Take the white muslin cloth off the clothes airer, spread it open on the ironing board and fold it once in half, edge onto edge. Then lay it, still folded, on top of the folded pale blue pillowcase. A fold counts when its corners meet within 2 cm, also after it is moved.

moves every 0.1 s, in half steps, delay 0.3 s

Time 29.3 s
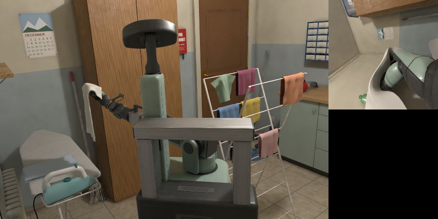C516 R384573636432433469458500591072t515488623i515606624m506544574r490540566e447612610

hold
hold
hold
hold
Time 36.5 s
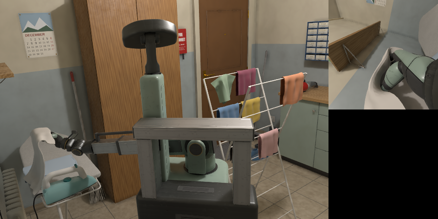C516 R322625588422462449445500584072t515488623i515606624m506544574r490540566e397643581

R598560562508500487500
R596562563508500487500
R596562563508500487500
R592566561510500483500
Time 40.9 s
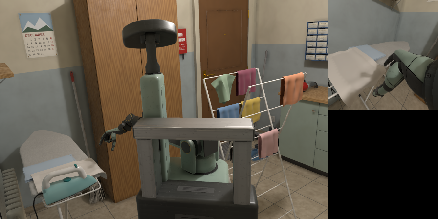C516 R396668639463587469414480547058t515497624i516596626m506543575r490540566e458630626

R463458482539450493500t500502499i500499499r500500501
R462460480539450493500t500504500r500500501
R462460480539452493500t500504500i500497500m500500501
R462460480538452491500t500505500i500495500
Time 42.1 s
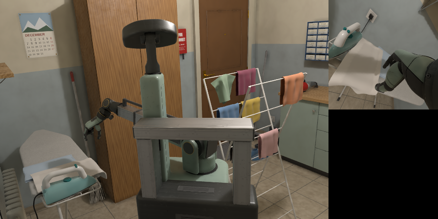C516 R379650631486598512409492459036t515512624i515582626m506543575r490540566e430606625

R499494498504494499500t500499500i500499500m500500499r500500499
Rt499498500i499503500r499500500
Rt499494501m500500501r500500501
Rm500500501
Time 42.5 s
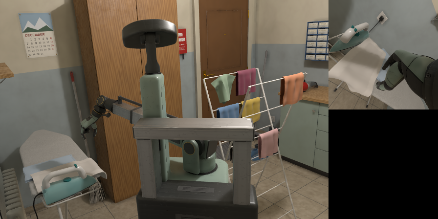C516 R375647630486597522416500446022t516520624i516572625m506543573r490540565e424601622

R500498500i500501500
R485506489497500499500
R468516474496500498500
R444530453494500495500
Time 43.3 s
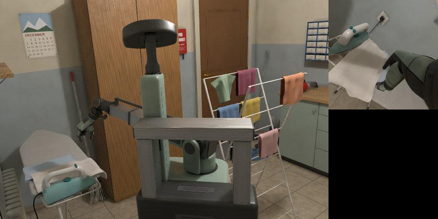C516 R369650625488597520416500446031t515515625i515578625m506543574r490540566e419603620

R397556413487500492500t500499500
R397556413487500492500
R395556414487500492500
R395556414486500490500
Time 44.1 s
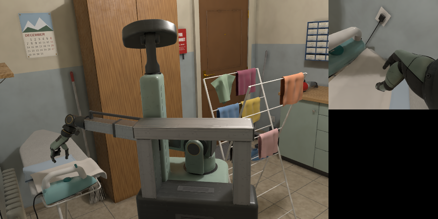C516 R337668598498600506416502446032t515514625i515579625m506543574r490540566e385617604

R442538450492500496500
R456534464
R466534472
R473536478
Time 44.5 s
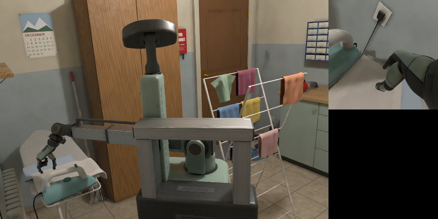C516 R323676586503600500416503446033t515514625i515580625m506543574r490540566e368624596

R476538480
R479538483
R483536485
R488526489
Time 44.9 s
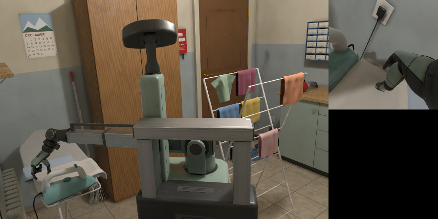C516 R317682581504600499416503446033t515514625i515580625m506543574r490540566e361630593

hold
hold
hold
hold
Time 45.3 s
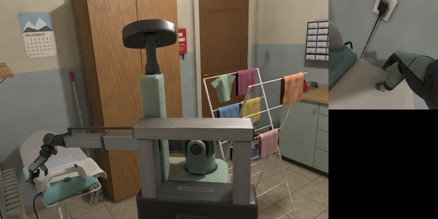C516 R314688578504600499416502446033t515514625i515580625m506543574r490540566e358635590

R502498499
R499500498
R499502498
R499504498
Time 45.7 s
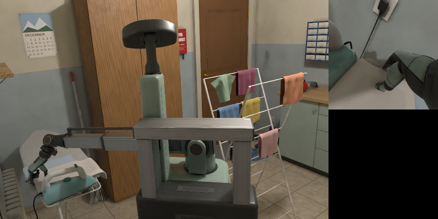C516 R314688578504600499416502446033t515514625i515580625m506543574r490540566e358636590

R500504500
R501504502
R501504502
R503504501
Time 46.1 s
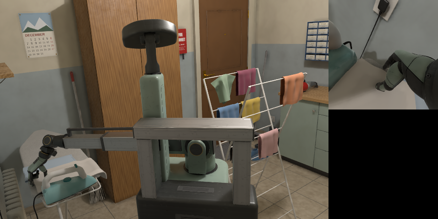C516 R314689578504600499416502446033t515514625i515580625m506543574r490540566e357636590

R504504502t500501500
R505504504t501507499i501494500m500500499r500500499
R506502505t500502500i500499500m500501500r499500500
R508500504t500504500i500496500r500500501
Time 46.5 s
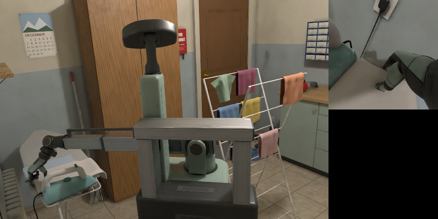C516 R314690578504600499416502446033t515514625i515580625m506543574r490540566e357637590

R508500504t500504500i500495500m500500501r500500501
R508500504499500498500t500504500i500495500
R509502506t500504500i500495500
Rt500504500i500495500
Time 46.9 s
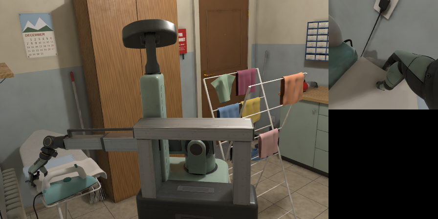C516 R314691578504600499416502446027t515518624i515576625m506544574r490540566e358638590

R509502506t500504500
R509500506t500504500i500494500
R509502506t500505500i500498500
R509502506
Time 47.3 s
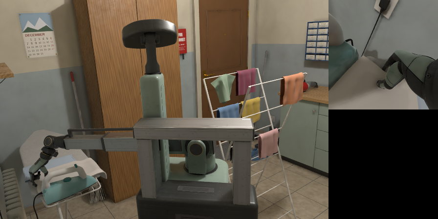C516 R315691578504600498416503446021t515522624i515573626m506543575r490540567e358638590

R509502506t500507500
R509502506t500504500
R509502506t500507500
R508502504t500505500
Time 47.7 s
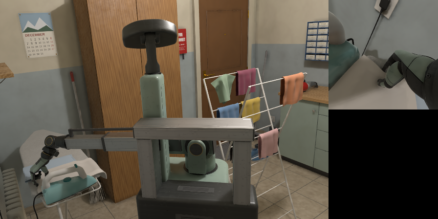C516 R316691579504600499416503446017t515526624i515571626m506543575r490540567e359638591

R508502504
Rt501505500
Rt501505500
Rt501505500
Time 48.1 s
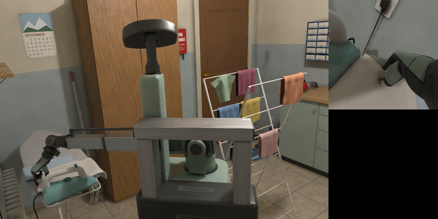C516 R317691580505600499416503446011t514531625i515571626m506543575r490540567e360638592

Rt501506499
Rt501506498i500494499r500500499
Rt502514495i502486496m500500497r500500497
R500502500t503521492i503479494
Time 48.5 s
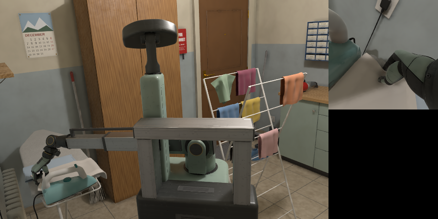C516 R318691580505600499416503446009t514533625i515571626m506543575r490540567e360638592

Rt503522492i503481494m500500497r500500497
Rm500500497r500500497
Rm500500497
Rt503516493m500500497r500500497
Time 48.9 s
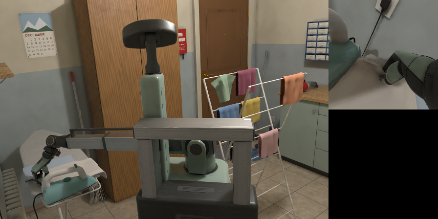C516 R318691580505600499416503445000t514541623i517559623m506543572r490540564e360638592

Rt503517493m500500497r500500497
Ri501487495m500500497
Rm500500497r500501497
Rm500500497
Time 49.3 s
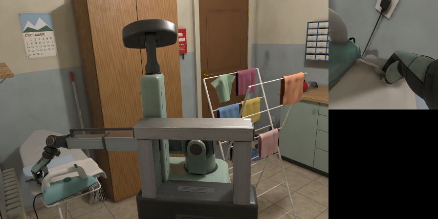C516 R317691580504600498416503446000t514542623i517559623m506544568r490540560e360638592

hold
Rm500501498r500501499
R499498503
R498490501m500501499r500501499
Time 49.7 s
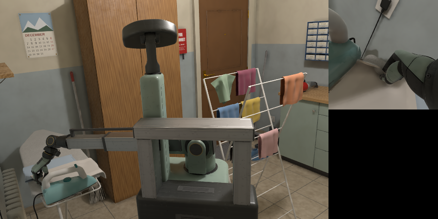C516 R318691580504600498416503445000t514542623i516559623m507544565r490541557e360638592

R494480499499500503500r500501499
R484476494498500504500
R472476488496500508500
R460480481492500513500
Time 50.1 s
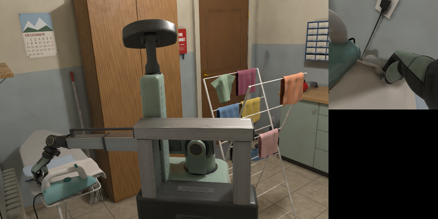C516 R317691580504600498416503445000t514542623i516559623m507545563r490542556e360638592

R453484477490500517500
R446488474488500518500
R444490475488502518500
R447490476488502518500
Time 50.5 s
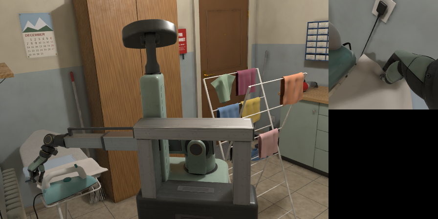C516 R312687577500600496416498445000t514542623i516559623m507545563r490543556e358636591

R454490478490500517500
R468492485493500512500
Ri502486495
hold
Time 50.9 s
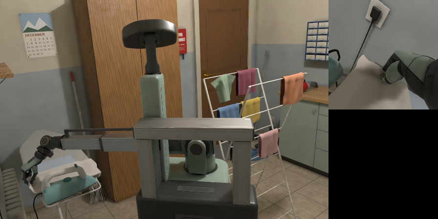C516 R303686573491599490417486446000t514543623i516560623m507545563r490543556e354638590

R500498500
hold
hold
hold
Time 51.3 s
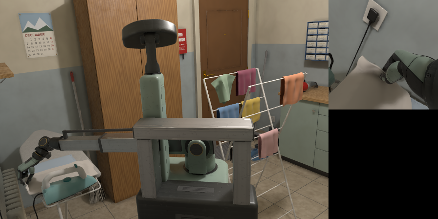C516 R300686571487598488417482447000t514543623i516560623m507545563r490543556e352639589

hold
hold
R505486504493502512500
R509476506487502523500
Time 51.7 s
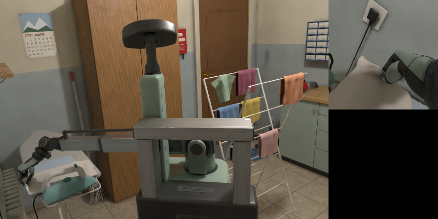C516 R300686571487598488417482447000t514543623i516560623m507545563r490543556e352639589

R516466509479504533500
R517462510475504541500
R520460511472504544500
R525462515471504546500
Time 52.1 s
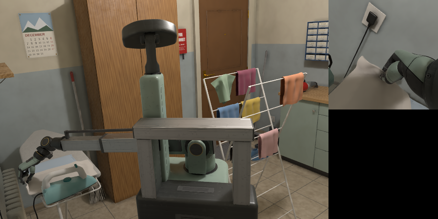C516 R300684572480597484418475448000t514543623i516560624m507545563r490543556e354639590

R535470522471502546500
R545478527471502546500
R559486537471502546500
R570492542473502545500
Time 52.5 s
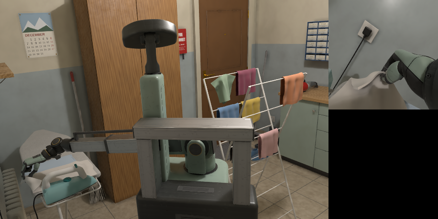C516 R302678572459586471426449455000t513543622i516560624m507545563r490543556e364644594

R578496546476502543500t504516494
R581498549479500536500
R585500551483500528500i503484494
R589502553489500520500
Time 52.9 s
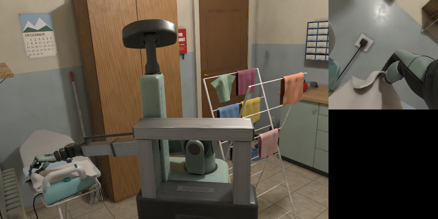C516 R310675577439568460441427465000t513544622i516561624m507545563r490543556e377655601

R593504555493500512500i503483494
R593502555t504515493
R594502557498500504500
R596504556
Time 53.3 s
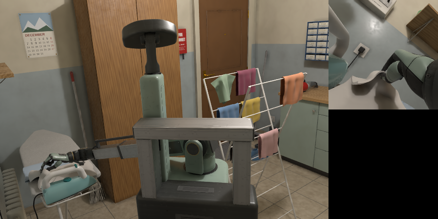C516 R323675585430555455453416472000t514545622i516562624m507545563r490543556e390664608

R595504554497500502500
R592506553
R585508551
R576512545498498501500
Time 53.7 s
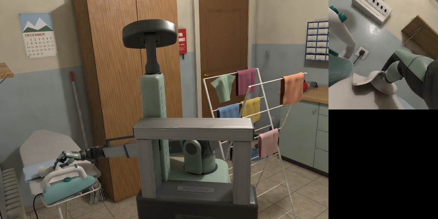C516 R338676594428552454455415473000t514545622i516561625m507545563r490543556e404666615

R571516541
R568520539
R565524538
R562526538
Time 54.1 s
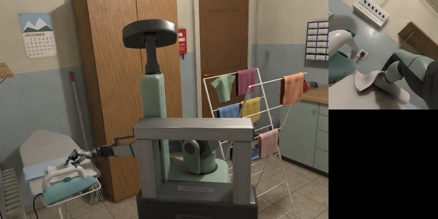C516 R351678601428551453456414474000t514545622i516561625m507545563r490543556e416668621

R561526536
R561526536
R559524533
R552522530
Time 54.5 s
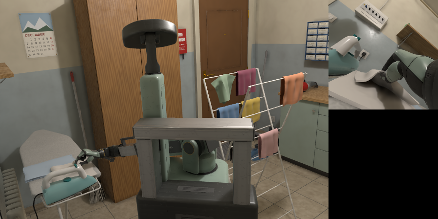C516 R361682607428551453456414474000t514545622i516561625m507545563r490543556e425671626

R538516520
hold
hold
hold
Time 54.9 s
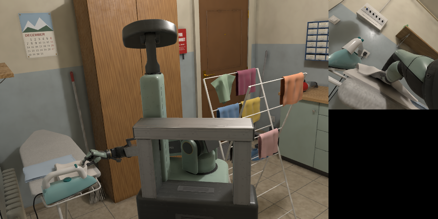C516 R369686612428551453456414474000t514545622i516561625m507545563r490543556e433675630

hold
hold
hold
hold
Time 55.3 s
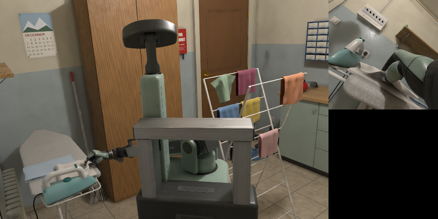C516 R371687613428551453456414474000t514545622i516561625m507545563r490543556e435676631

hold
hold
R501482502502500499500
R500468500502500496500
